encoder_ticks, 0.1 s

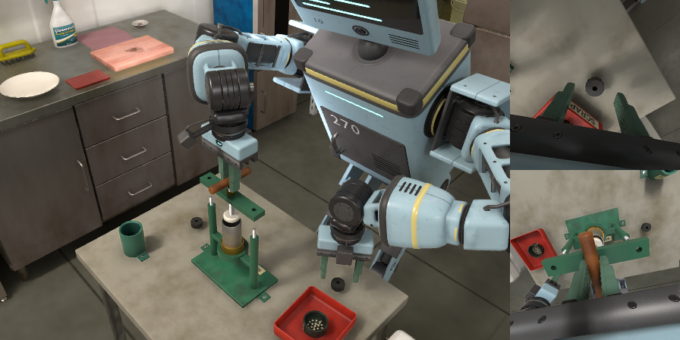R joints 139 5 -93 65 -72 98 -119, 556 -5 266, 0 -1 -100, 0 -100 1, 16. L joints 124 47 -107 123 -94 77 114, 416 191 48, 0 0 -100, -61 79 0, 59. Torso joints 381. Base. Camera 1035 571 857, -55 -58 -60, -73 69 0
3628,2110,993,2791,1233,3164,691,16,3462,2580,831,3452,978,2927,3349,59,381,0,0,2048

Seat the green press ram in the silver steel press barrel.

3626,2113,993,2799,1232,3161,695,1,3445,2577,825,3446,959,2916,3350,51,381,0,0,2048
